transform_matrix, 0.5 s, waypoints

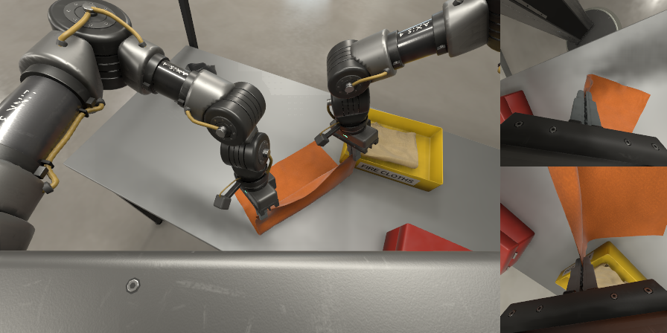R 459 -299 121, -14 -39 -91, 80 50 -34, 2. L 288 -29 122, -29 -18 -94, 80 49 -34, 2. Base. Head 0 61. Camera 116 0 674, 48 0 -87, 0 -100 0
right matrix: -0.589 0.796 -0.139 0.459 0.772 0.503 -0.390 -0.299 -0.240 -0.337 -0.910 0.121; gripper: 0.002
left matrix: -0.525 0.799 -0.292 0.288 0.851 0.494 -0.178 -0.029 0.002 -0.342 -0.940 0.122; gripper: 0.002
base: 0.000 0.000 0.000
head: 0.001 1.065

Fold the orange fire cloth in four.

right matrix: -0.589 0.796 -0.140 0.488 0.771 0.502 -0.392 -0.280 -0.242 -0.338 -0.909 0.102; gripper: 0.000
left matrix: -0.525 0.799 -0.293 0.319 0.851 0.494 -0.180 -0.010 0.001 -0.344 -0.939 0.103; gripper: 0.000
